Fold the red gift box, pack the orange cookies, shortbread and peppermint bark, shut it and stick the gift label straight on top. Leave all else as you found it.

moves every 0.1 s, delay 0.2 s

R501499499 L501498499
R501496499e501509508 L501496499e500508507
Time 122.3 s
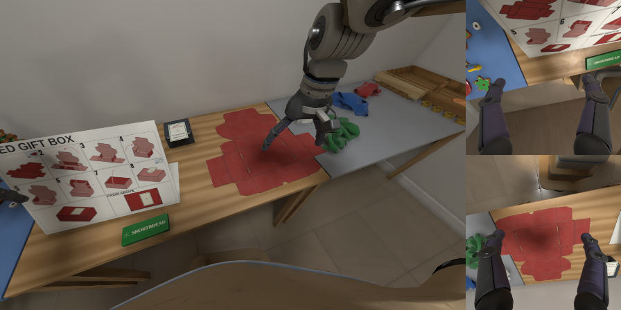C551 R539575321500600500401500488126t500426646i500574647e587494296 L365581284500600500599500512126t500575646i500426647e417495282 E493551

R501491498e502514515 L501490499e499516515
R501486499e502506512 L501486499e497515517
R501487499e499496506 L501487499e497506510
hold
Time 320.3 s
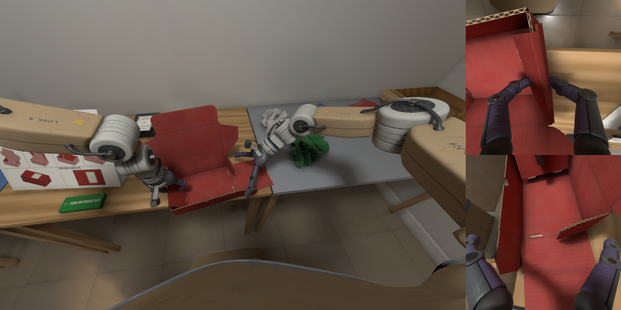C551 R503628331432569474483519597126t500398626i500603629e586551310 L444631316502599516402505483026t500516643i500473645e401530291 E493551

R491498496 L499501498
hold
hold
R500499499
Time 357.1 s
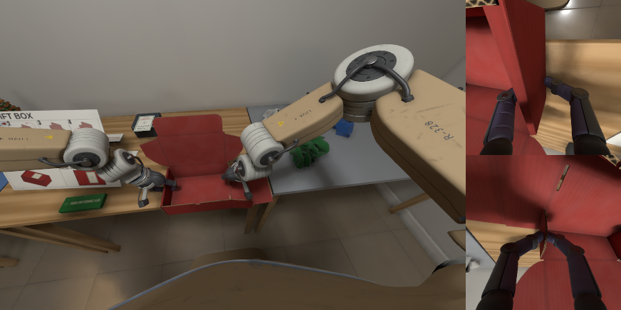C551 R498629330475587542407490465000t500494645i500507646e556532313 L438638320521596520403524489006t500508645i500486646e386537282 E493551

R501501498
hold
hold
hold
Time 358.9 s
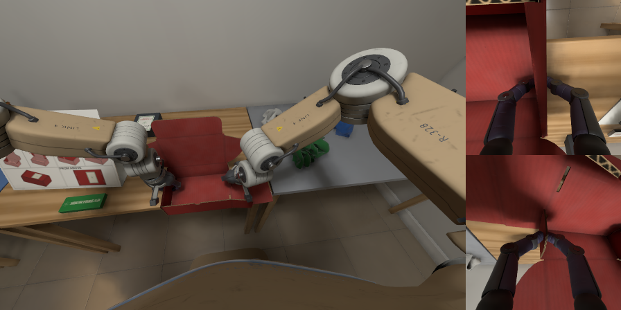C551 R498630330474585546407491465000t500494645i500507646e555533312 L439638320494598517401496488003t500508645i500488645e404535292 E493551

L499488493498508512500t500501500i500499500e528489508
L498485492498510518500
L497484493500514517500t500502499i500499499
L495485495500519513500t500500499i500502499
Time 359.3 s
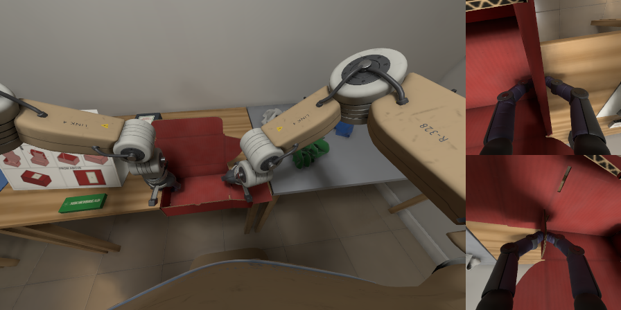C551 R498630329474585546407491465000t500494645i500507646e555534312 L438635318484598516401485497007t500509645i500485646e409533294 E493551

L493486498501523510500t500510500i500495499
L494487500502525510500t500510501i500494500
L498488501504525510500t500521502i500480500
L502489501506526510500t500525501i500470499
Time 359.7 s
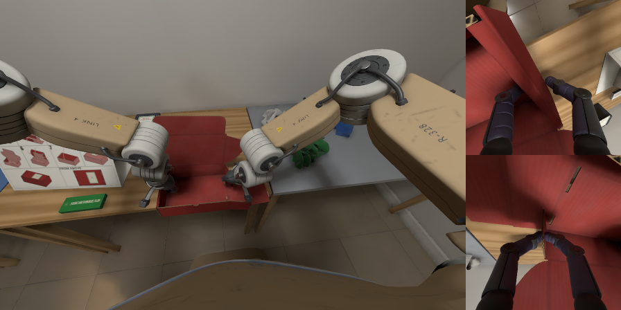C551 R498630329474585546407491465000t500494646i500507646e554534312 L435630317472593523408467523017t500514645i500481646e417528295 E493551

L505491501507527510500t500521500i500470497e518495501
L506493501507528511500i500476497e520497501
L507494500506528510500t500505500i500486497
R501500499 L507495501505528509500i500494499
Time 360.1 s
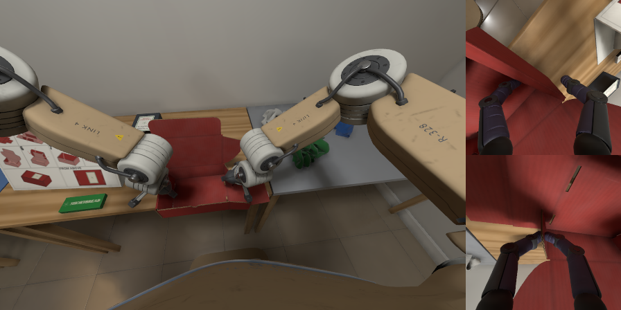C551 R498630329474585546407491465000t500494646i500507646e555534312 L436626318472587541428452551072t500540646i500451645e422524295 E493551

L506497501503527509500i500500501
L506499500502525509500i500505502
L506500500500523509500i500508502
L506501500499520509500i500509502e489509501
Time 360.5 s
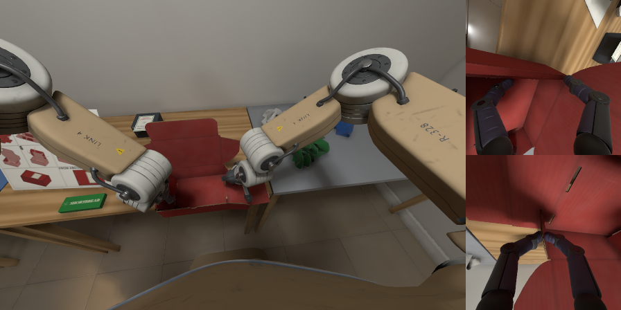C551 R498630329474585546407491464000t500494646i500507646e555533312 L439624320480581556459441570084t500543646i500442644e427524296 E493551

L503501500499512506500i500509501e488510501
L501500499i500508501
Li500507501
Li500506501
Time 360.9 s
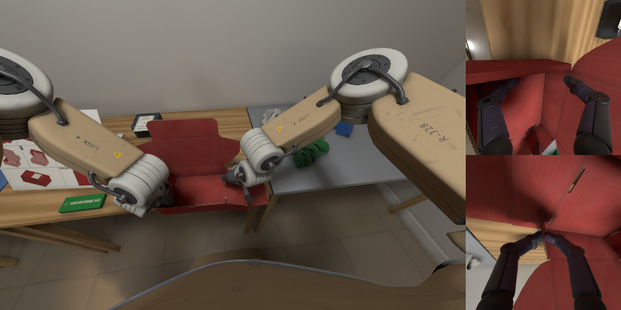C551 R498630329474585546407491464000t500494646i500507646e555533312 L441625320485579559482439577074t500543646i500452646e424527296 E493551

hold
Li500503500
hold
L500498498501499498500t500504500i500495500
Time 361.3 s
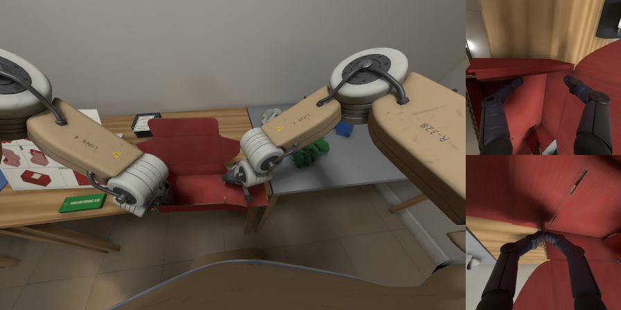C551 R498630329474585546407491465000t500494646i500507646e555533312 L441625320485579559482439577068t500543646i500458647e424527296 E493551

L498498498503497494500i500494500
L496499498502494492500i500493500
L496500498500492492500i500494500
L497501499497494493500i500495500e472505496
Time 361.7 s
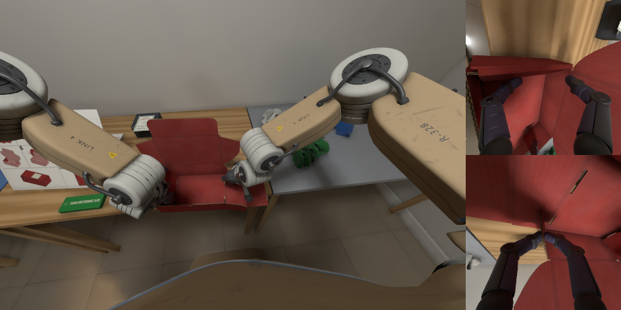C551 R498630330474585546407491465000t500494646i500507646e554533312 L440625320488579560477439575074t500546646i500455647e422527296 E493551

L498501500494497495500i500495500
L498501501493500497500i500497499e467504492
L500500502494502498500
L501501500496502499500e483505495
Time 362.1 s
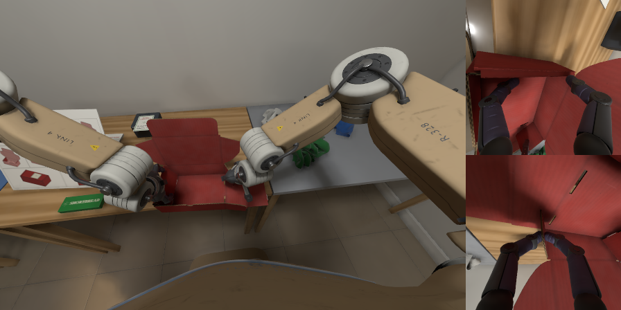C551 R498629329474585546407491465000t500494646i500507646e555533312 L439625320490583555466445577080t500547646i500450647e413528294 E493551

Li500502500
L501499499t500495500i500509501
Lt500487499i500521499
Lt500480498i500530497
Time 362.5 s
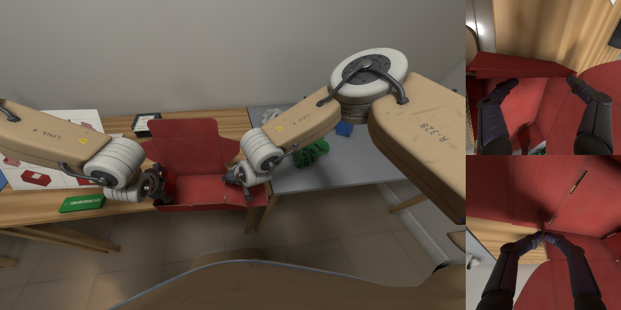C551 R498630330474585546407491465000t500494646i500507646e555533312 L439626321492586551467449580081t500547646i500449646e406529293 E493551

L501500498499500500500t500485499i500520498
L501501497498500499500t500493499i500502500
L501503497497500499500t500499500i500486502
L500503498497500499500
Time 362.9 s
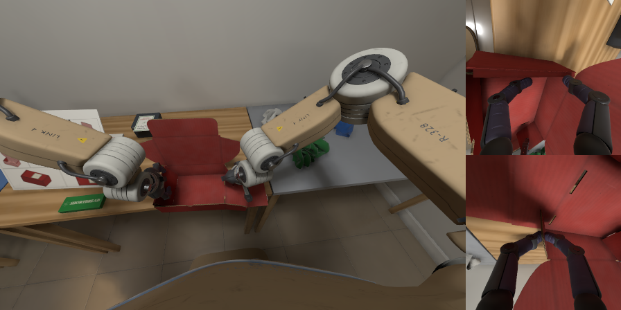C551 R498630330474585546407491465000t500494646i500507646e555533312 L439626321492585551467449579049t500541646i500475645e406529293 E493551

L500503498497500499500t500500501i500488501
Lt500500501i500492500
Lt500501500i500494500
Lt500501500i500494500
